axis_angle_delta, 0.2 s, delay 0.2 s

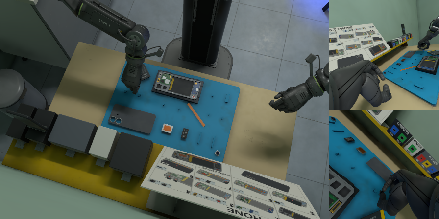R 473 -137 56, 0 0 -100, 100 -1 0, 0, tips 14 29 91, 16 47 92, 6 36 58, -8 34 51, -18 34 46. L 433 323 145, -1 -50 -86, -86 44 -25, 5, tips 14 -27 91, 15 -52 91, 5 -37 62, -9 -34 55, -18 -33 50. Base. Camera 855 113 1068, -30 -12 -95, -28 96 -3

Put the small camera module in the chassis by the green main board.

right position: -3.0 8.5 -0.7; rotation: -0.05 0.14 0.99 0.5; thumb: 0.1 0.4 -0.2; index: 0.0 -0.3 -0.2; middle: 0.0 0.0 0.0; ring: 0.0 0.0 0.0; little: 0.0 0.0 0.0
left position: 0.0 0.1 -0.1; rotation: -0.69 0.71 -0.16 0.1; gripper: 0.5; thumb: 0.0 0.0 -0.1; index: 0.0 0.0 0.0; middle: 0.0 0.0 0.0; ring: 0.0 0.0 0.0; little: 0.0 0.0 0.0
base: 0.0 0.0 0.0
